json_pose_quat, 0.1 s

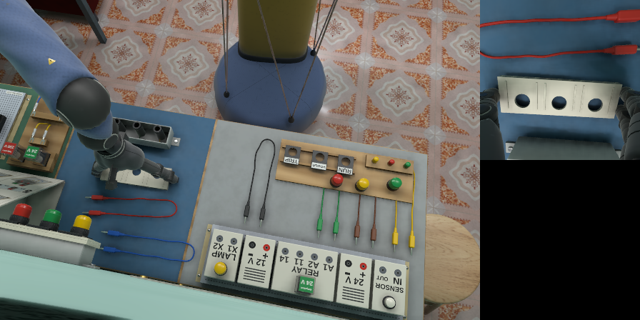R 728 -343 14, 0 0 -100, -6 -100 0, 152, tips 0 -102 172, 15 99 173, -15 99 173. Base. Camera 1008 -26 949, -34 -5 -94, -9 100 -2
{"arm": {"position": [0.728, -0.343, 0.014], "rotation": [0.002, 0.999, -0.033, 0.000], "gripper": 0.152, "thumb": [0.000, -0.102, 0.172], "index": [0.015, 0.099, 0.173], "middle": [-0.015, 0.099, 0.173]}, "base": [0.000, 0.000, 0.000]}

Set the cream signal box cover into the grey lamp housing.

{"arm": {"position": [0.728, -0.343, 0.013], "rotation": [0.003, 0.999, -0.033, -0.001], "thumb": [0.000, -0.092, 0.177], "index": [0.015, 0.096, 0.174], "middle": [-0.015, 0.096, 0.174]}}
